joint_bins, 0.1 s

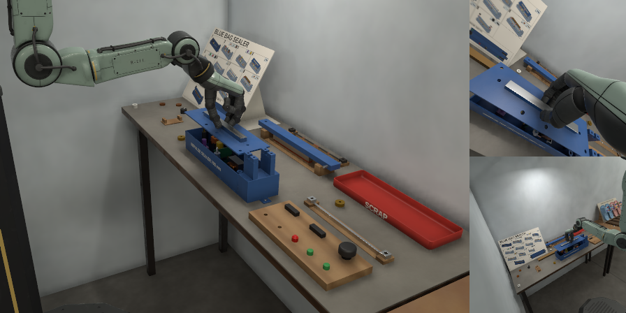R joints 10 -11 108 4 -58 -5, 507 -42 138, 2 0 -100, 100 -9 2, 15, tips 19 40 148, 31 74 150, 8 74 150, -13 52 68. Torso joints 836. Base. Camera -225 -1154 671, 51 74 -43, 83 -56 2

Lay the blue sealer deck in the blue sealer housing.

128 128 127 126 128 129 1 128 128 128 128 128 128 128 128 128 128 128 128 128 128 128 128
